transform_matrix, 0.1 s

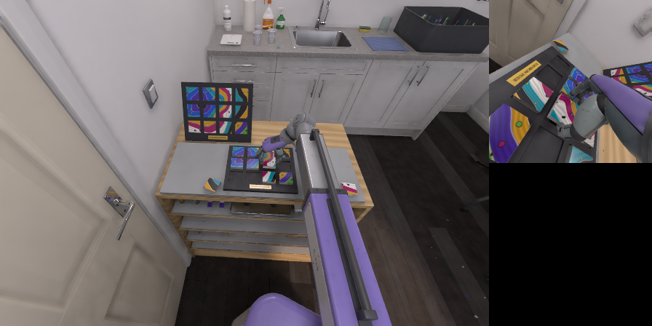R 616 379 58, 0 0 -100, -39 92 0, 50, tips 15 14 122, 24 79 123, 7 79 123, -8 28 65, -17 31 56. Base. Camera 26 207 751, 58 29 -76, 45 -90 0
matrix: -0.921 -0.390 0.004 0.616 -0.390 0.921 0.001 0.379 -0.003 -0.001 -1.000 0.058; gripper: 0.050; thumb: 0.015 0.014 0.122; index: 0.024 0.079 0.123; middle: 0.007 0.079 0.123; ring: -0.008 0.028 0.065; little: -0.017 0.031 0.056
base: 0.000 0.000 0.000

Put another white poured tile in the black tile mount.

matrix: -0.917 -0.399 0.003 0.616 -0.399 0.917 0.000 0.381 -0.002 -0.001 -1.000 0.049; gripper: 0.035; thumb: 0.016 0.029 0.119; index: 0.023 0.069 0.122; middle: 0.006 0.071 0.121; ring: -0.008 0.029 0.064; little: -0.017 0.031 0.057
